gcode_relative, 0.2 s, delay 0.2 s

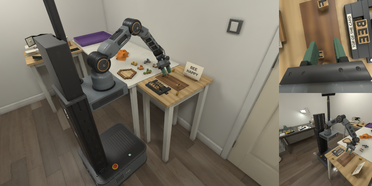R 562 -129 72, -8 -65 -75, -99 12 0, 40. Base. Camera -316 -840 702, 51 63 -59, 75 -66 -5

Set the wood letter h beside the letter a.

G91 G1 X3.8 Y1.1 Z-1.7
